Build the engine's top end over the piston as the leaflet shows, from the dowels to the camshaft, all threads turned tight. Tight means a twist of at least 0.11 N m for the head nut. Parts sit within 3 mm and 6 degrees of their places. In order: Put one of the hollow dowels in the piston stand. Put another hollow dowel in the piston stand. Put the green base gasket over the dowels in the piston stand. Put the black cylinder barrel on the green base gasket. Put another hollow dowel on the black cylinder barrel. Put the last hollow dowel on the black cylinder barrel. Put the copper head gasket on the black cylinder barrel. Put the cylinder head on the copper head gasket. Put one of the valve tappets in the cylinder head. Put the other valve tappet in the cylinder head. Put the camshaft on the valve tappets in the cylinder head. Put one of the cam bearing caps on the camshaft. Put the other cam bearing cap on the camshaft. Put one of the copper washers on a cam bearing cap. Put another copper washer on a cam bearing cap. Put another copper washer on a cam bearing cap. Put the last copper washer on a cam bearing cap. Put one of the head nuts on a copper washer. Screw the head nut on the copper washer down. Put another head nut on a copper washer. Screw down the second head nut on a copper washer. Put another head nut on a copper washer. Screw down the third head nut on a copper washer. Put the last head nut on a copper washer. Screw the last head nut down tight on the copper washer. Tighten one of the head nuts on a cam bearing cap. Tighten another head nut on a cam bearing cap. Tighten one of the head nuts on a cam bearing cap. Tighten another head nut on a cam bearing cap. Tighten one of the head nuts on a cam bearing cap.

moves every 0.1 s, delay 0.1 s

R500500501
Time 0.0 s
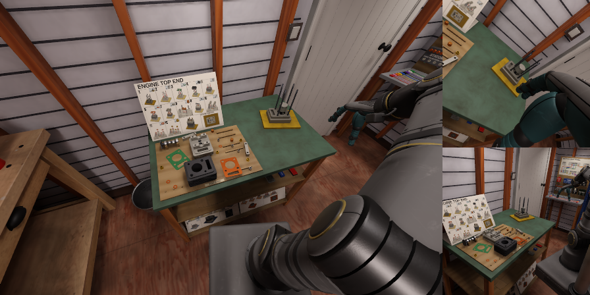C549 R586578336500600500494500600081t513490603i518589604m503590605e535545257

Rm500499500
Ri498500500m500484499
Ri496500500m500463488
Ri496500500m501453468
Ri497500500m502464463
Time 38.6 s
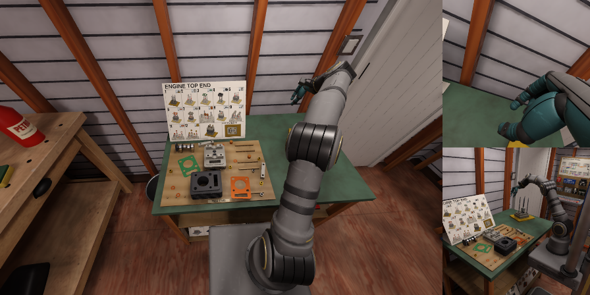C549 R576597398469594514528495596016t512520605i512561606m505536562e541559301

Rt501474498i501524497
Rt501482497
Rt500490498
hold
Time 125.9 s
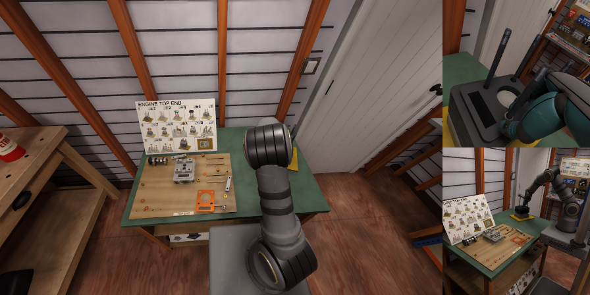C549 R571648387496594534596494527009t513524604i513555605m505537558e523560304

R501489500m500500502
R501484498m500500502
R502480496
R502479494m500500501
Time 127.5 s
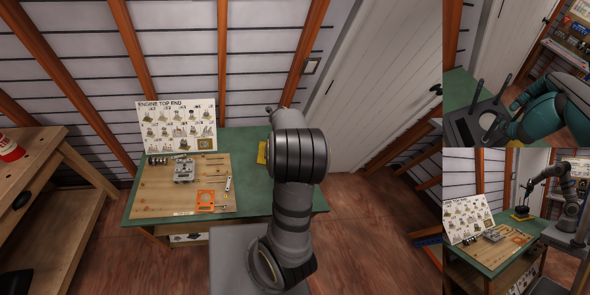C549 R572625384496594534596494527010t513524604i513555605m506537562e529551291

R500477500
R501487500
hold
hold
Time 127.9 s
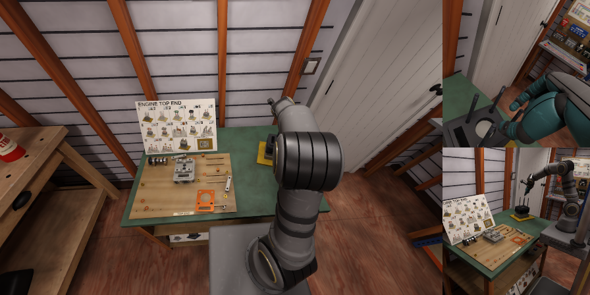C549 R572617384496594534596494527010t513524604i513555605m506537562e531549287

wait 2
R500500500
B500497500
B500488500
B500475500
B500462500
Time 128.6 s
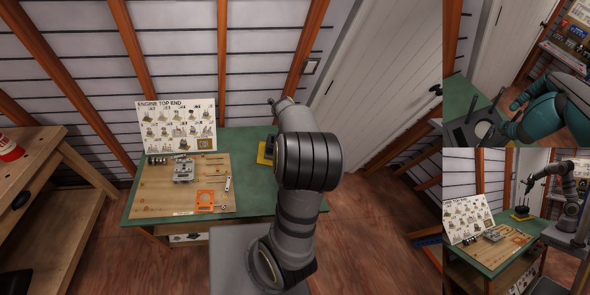C549 R573617384496594534596494527010t513524604i513555605m506537562e533549287

B500451500
B500443500
B500437499
B500433499
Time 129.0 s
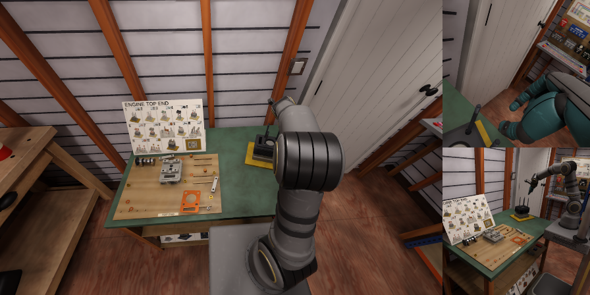C550 R575619380496594534596494528010t513524604i513555605m506537562e535551283

B501433500
B501436500
B500442500
B500450500
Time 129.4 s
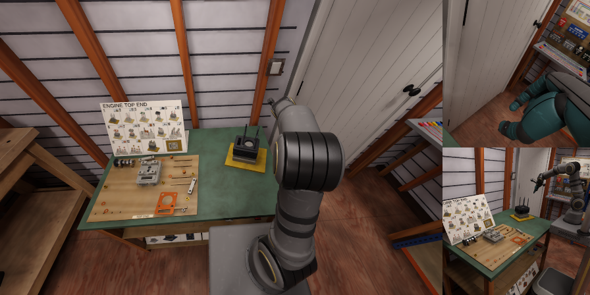C549 R574620387496594534596494527010t513524604i513555605m506537562e533551290

R499499500 B500461500
B500473500
B500487500
hold
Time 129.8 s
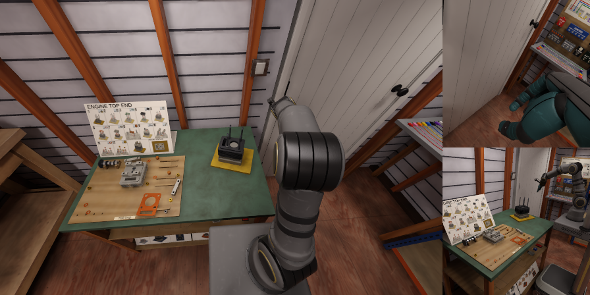C550 R573619383496594534596495527010t513524604i513555605m506537562e532550286

hold
hold
hold
R491499500500494500500t500498501i500502500
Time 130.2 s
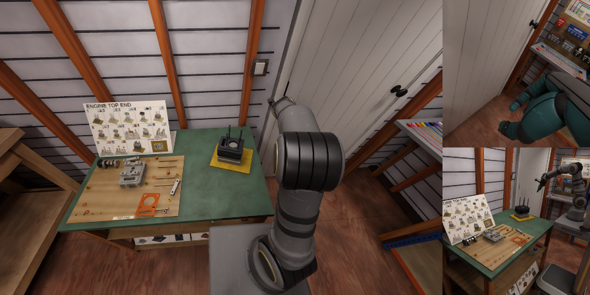C550 R573619383496594534596494527010t513524604i513555605m506537562e533550286

R478497499500488500500t500497501
R462492500500479501500t500498500i500502500
R451488501500473501500t500499500
R440483501499466501500
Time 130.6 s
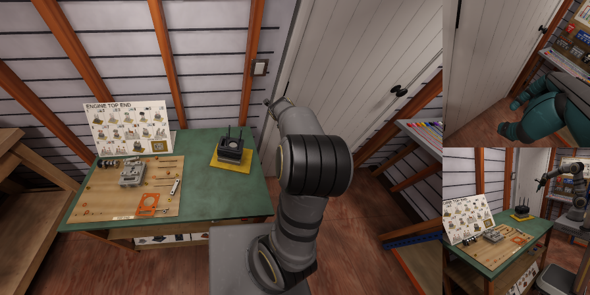C550 R566618383492594533592494538013t513521605i513557605m506537562e533549283

R433480499499462500500
R430478494499460501500
R429479487500460501500
R430481480500459501500
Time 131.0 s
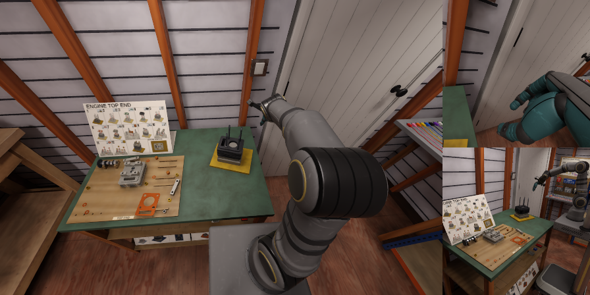C550 R543611382479594526568495573013t513521605i513557605m506537562e536547274

R431485474499459501500
R434498468499458501500
R437512464499459501500
R440524460499460501500
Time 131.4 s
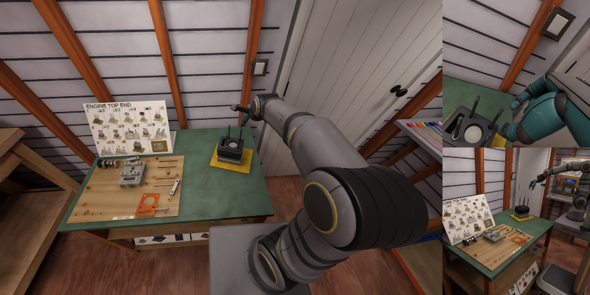C550 R519606374469594512525496597013t513521605i513557605m506537562e539546267

R443530459498461501500
R444534459498462501500
R446537460498463501500
R447539460499464500500
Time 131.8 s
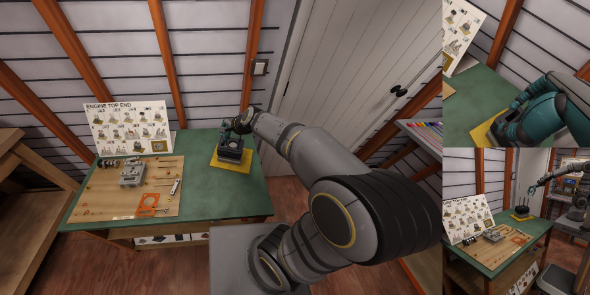C550 R498616359467594495478497597013t513521605i513557605m506537562e540546265

R448540461499464500500
R448542461499465500500
R448544462499465500500
R449545463499465500500
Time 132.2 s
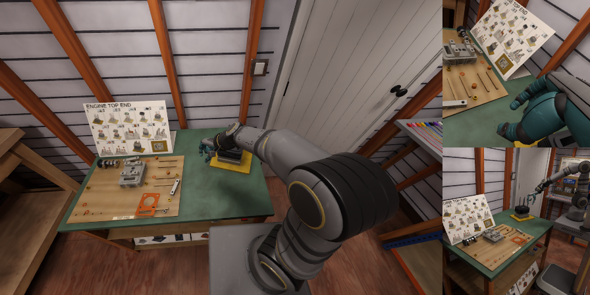C550 R480630345473594481439498579013t513521605i513557605m506537562e533546272

R449545463499465500500
R449545464499466500500e455520529
R448545465499466500500e453525527
R447544467500467500500e452531525
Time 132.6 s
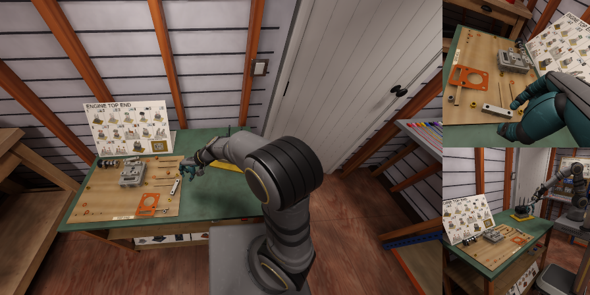C550 R462646331484594470412500547013t513521605i513557605m506537562e519551282

R447542469500467500500
R451536473500470501500
R458530478500475501500
R472524487500483501500
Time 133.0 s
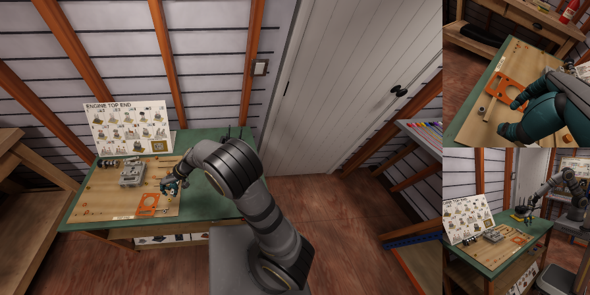C550 R444661320497594466400501509013t513521605i513557605m506537562e503563290

R485520493500491500500
R496513498
R500506500
hold
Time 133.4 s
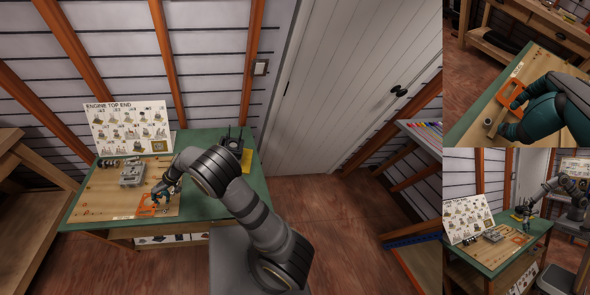C550 R436668316503594466400500493013t513521605i513557605m506537562e497570294

hold
hold
R501505495
R502511490
R502516486
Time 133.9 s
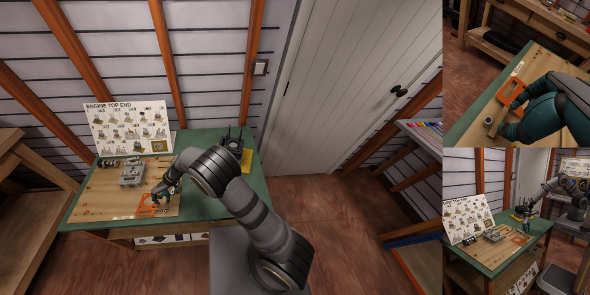C550 R436669316502594466400500493013t513521605i513557605m506537562e497571294

R502516486
R502516491
R502515495
R502513499
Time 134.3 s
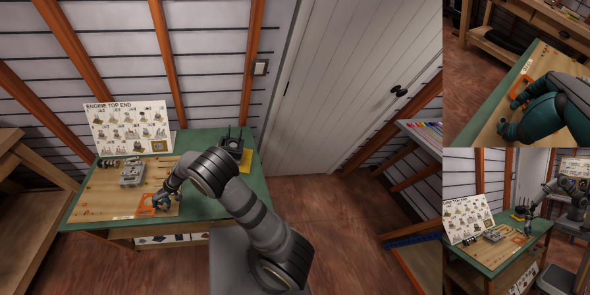C550 R437675311503594466400500493013t513521605i513557605m506537562e496572294

R501509500e495507501
R501505501
hold
hold
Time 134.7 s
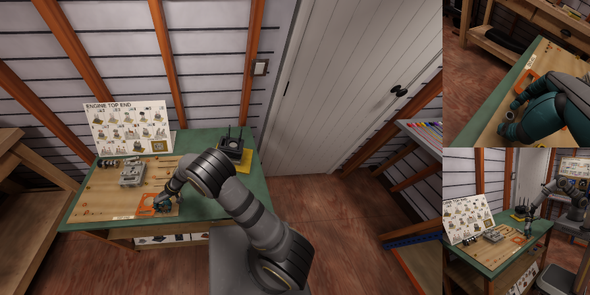C550 R437679311503594466400500493013t513521605i513557605m506537562e494575295

hold
Rt500506500i500495500
hold
Ri500495500
Rt500505500i500494500
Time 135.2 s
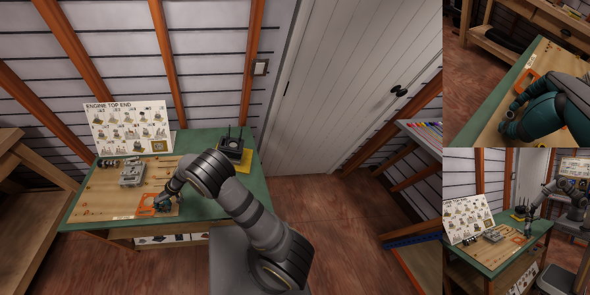C550 R437679311503594466400500493008t513525605i513554606m506537562e494575295

Rt500505500i500495500
Rt500505500i501494500
Rt500502499i501497499
Rt500506497i501493497m500500498
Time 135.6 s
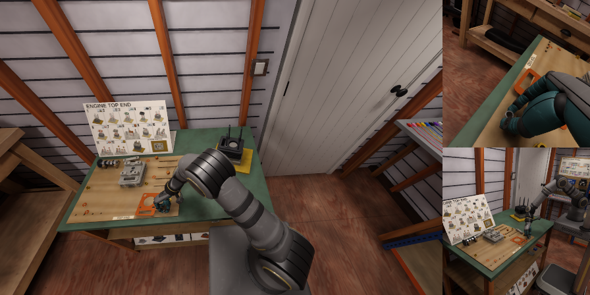C550 R437679311503594466400500493002t513529605i513550606m506537562e494575295

Rt500508497i501492497m500500497
Rt501509497i501492497
Rm500500497
hold
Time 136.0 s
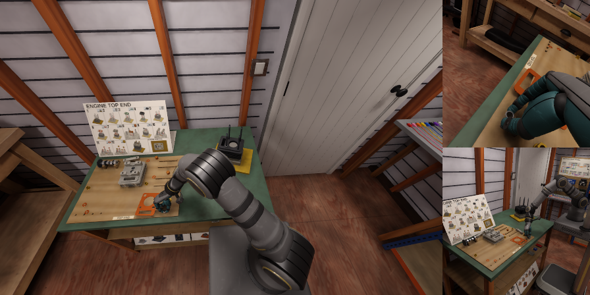C550 R437679311503594466400500493001t513529604i513549605m506537560e494575295

Rt501508498m500500497
hold
hold
R500494500i501493498m500500498
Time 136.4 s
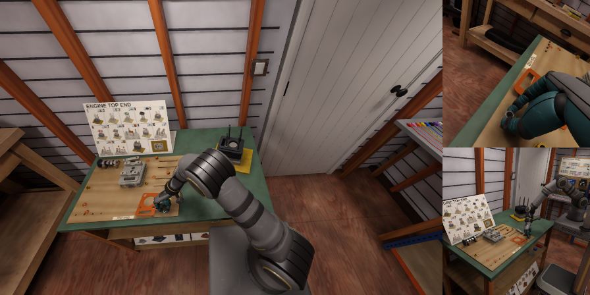C550 R437679311503594466400500493001t513529604i513549605m506537557e494575295

R501487500
R502481501t501507498m500501498
R506478504500502500500
R515477513499506501500
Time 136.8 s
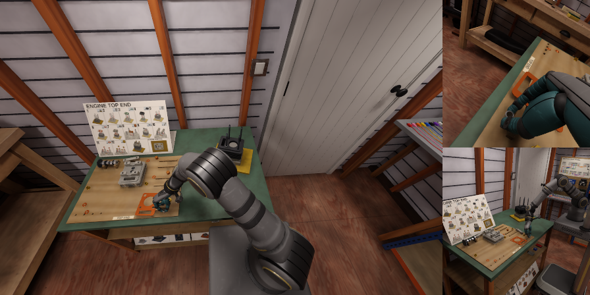C550 R437676311502594466400500493001t513529604i513549605m506537555e495572294

R526475523499511501500i501493498
R537472533500516501500
R544468540500519500500
R548466543500520501500
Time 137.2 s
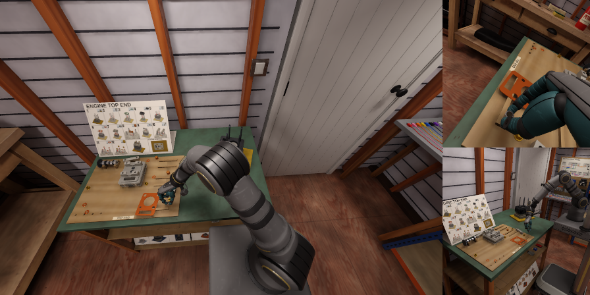C550 R444667318498594466400499505002t513529604i513549606m506538554e502566293

R550465544500521501500e528479493
R550465545500521501500
R550464544500521500500
R550464545500521500500
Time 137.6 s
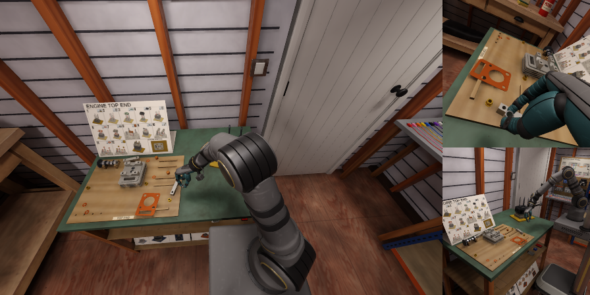C550 R460655333488594468404498530002t513529604i513549606m506538554e512558291

R550464544500521500500
R550465544500521501500
R549465544500521501500
R549465545501521501500
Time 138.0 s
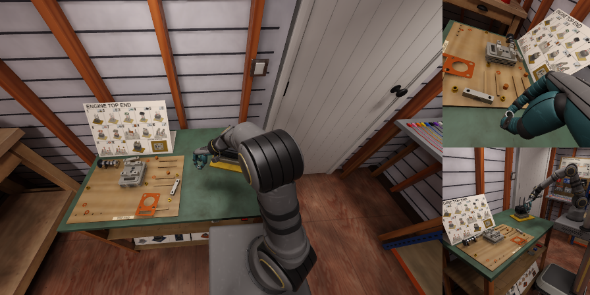C550 R477643348480594472415498553002t513529604i513549606m506538554e520554289

R549465544501521500500
R549464544501522500500
R550465544501522500500
R550468545501522500500e503503508
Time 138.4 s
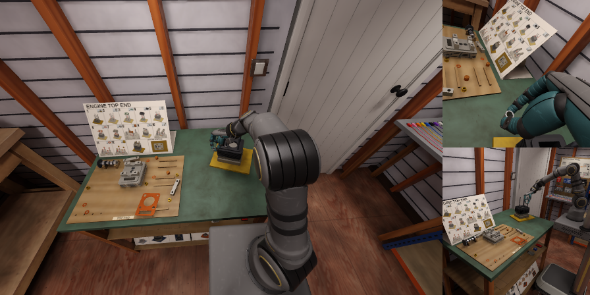C550 R494631364473594479432496573002t513529604i513549606m506538554e526552288

R551473545501522501500
R550482545501522501500
R549489543501521500500
R542495538501518500500
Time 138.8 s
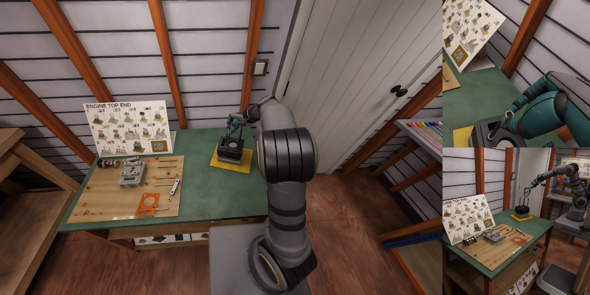C550 R511621380467594488453495588002t513529604i513549606m506538554e527554292

R534498530501515500500
R521505519501510500500
R511510510
R504510503
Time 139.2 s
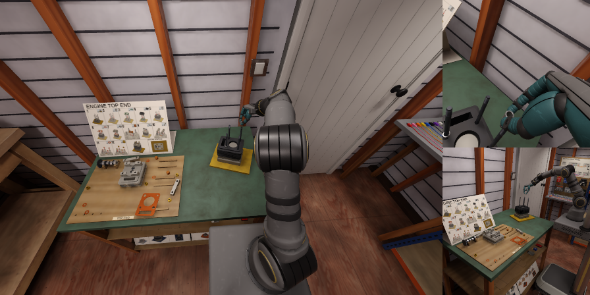C550 R524620392465594495471495596002t513529604i513549606m506538554e527557298

hold
hold
R500500500
hold
